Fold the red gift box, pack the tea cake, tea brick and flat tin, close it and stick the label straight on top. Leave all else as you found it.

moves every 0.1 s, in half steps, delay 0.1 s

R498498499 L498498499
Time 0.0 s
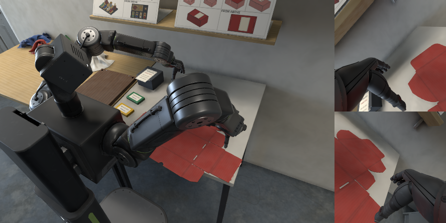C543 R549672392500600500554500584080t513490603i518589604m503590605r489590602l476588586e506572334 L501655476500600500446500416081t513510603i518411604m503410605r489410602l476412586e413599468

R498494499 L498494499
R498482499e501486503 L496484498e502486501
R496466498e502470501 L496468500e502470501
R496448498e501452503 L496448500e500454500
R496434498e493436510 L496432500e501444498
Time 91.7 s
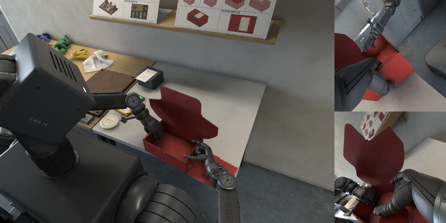C543 R509683389412507546546500589049t519497604i513581606m506537563r492534556l482533550e524671276 L469695415500600500419500558004t513468602i517452604m503451604r490451602l477451591e386631409

L505518498520500529500
L505518498521498527500
L503518499515498520500
hold
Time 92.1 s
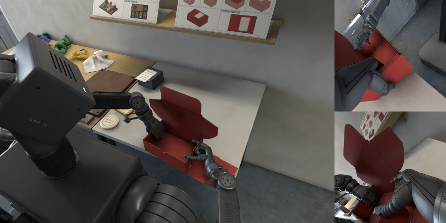C543 R509683388412507546546500589049t519497604i513582606m506536563r492534556l482533550e523671276 L469695415486598510420482557004t513469602i517452604m503451603r490451601l477451591e390628411

L500516500504500506500
Rm499500499
Rt488498499
hold
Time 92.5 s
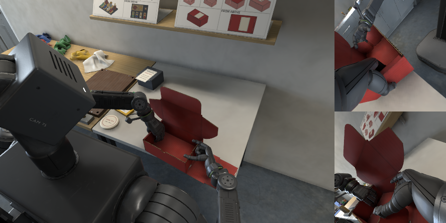C543 R509683388412507546546500589049t519497604i513581606m505536562r492534556l482533550e523671276 L469695415483598513420479556004t513469603i517452604m503451603r490451601l477451591e391627411

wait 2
Rm500500501
hold
Ri495502499
Rt487498499
Rm501500500
hold
Ri495501498
Rt487498498
Ri495502498m500501500
Rt486498498
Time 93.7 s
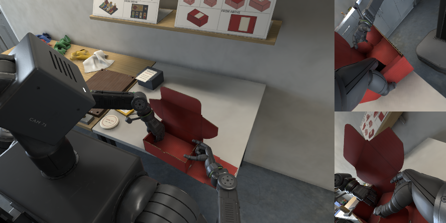C543 R509682388412507546546500589049t518497604i513581605m506536562r492534556l482533550e524671276 L469695415483598513420479556004t513469603i517452604m503451603r490451601l477451591e391627411

hold
Rt485498498i495502499m500500501
hold
hold
Ri496501499
hold
Rt485497498i496500499m499500500
Rt484497498
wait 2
Ri496501500
Rt484498499
Ri496500500
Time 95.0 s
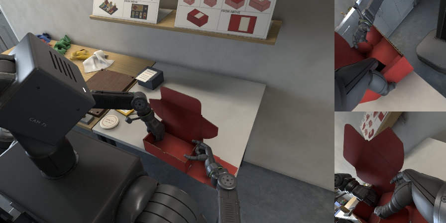C543 R509682389412507546546500589048t518497604i513580606m505537563r492534556l482533550e524671276 L469695415483598513420479556004t513469603i517452604m503451603r490451601l477451591e391627411

Lt503480491i500508497m501501500r500502500l500499500
Ri496500499m501500499 L499518502498500499500t502484494i500506498m501500500r500501500
L499518502494500495500t502488496i500504499m500499501
Ri496501499 L499518502491500491500t501491497i500502499m500498501
Ri496502499 L498518504490500489500t501492498i500502500
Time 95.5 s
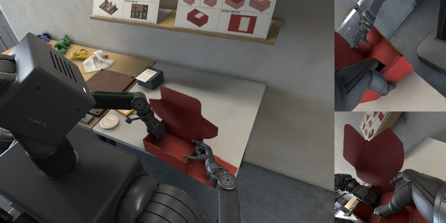C543 R509682389412507546546500589048t518497604i513579606m505537562r492534556l482533550e524671276 L469696415485598511420481557006t513469603i517452604m504450604r490451602l477451591e390628411

Rt484499498 L498516504489500486500t501493498i500501500l500499500
Rm500500501 L499512502490500484500t501494499
Ri496502499 L499510502491500487500t501495498m500499500r500501500
L500510500t501494498i500504499m500501500
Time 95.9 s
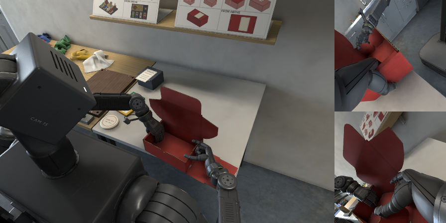C543 R509682389412507546546500589048t518497604i513580606m506536562r492534556l482533550e524671276 L469697415493600505419491558007t513469603i517451604m504449604r490451602l477450591e388631409

Rt483498498 L500508500494498493500i500503499l499499500
Ri496502499 L500508500m500501500
Lt500494499
Rm499501500 L500508500
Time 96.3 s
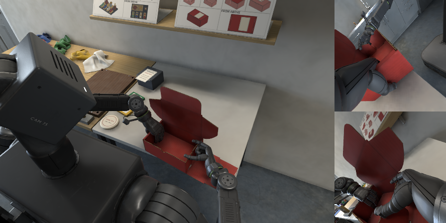C543 R509682389412507546546500589048t517497604i513580606m505536562r492534556l482533550e524671276 L469698415495600503419494558007t513470604i517452604m504450604r490451602l477449591e387631409

Ri496502499 Li500501500
hold
hold
Ri496502499
hold
Ri496503499
Rt483498497m501500500
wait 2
Rt483498497i496502498
Rt482498498m500499501
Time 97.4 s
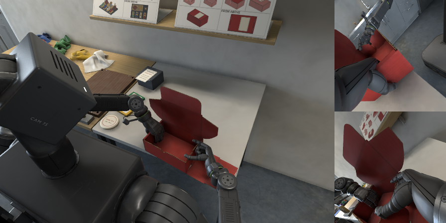C543 R509682389412507546546500589048t517498603i513582606m506537562r492534556l482533550e524671276 L469698415495600504419494558007t513470604i517452604m504450604r490451602l476449591e387631409

Ri496504498
hold
Ri496504498
Ri496502499m500500499
